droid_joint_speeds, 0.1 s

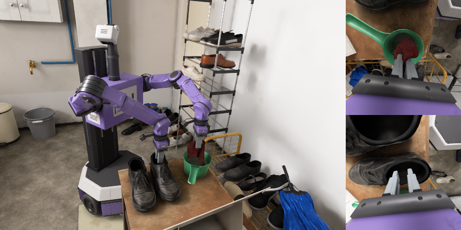R joints 129 22 41 107 -40 -64 22, 456 -111 604, 0 0 -100, -80 60 0, 25. L joints 111 0 56 51 99 96 -127, 602 21 680, 0 0 -100, -65 76 0, 11. Torso joints 419. Base. Camera 951 -834 1277, -46 77 -43, 84 54 6

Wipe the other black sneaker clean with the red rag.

[-0.24, -0.02, 0.00, -0.05, -0.26, 0.12, 0.08, 0.74, -0.28, 0.01, -0.03, 0.05, -0.05, -0.32, 0.19, 0.93, 0.000, 0.000, 0.000, 0.00]
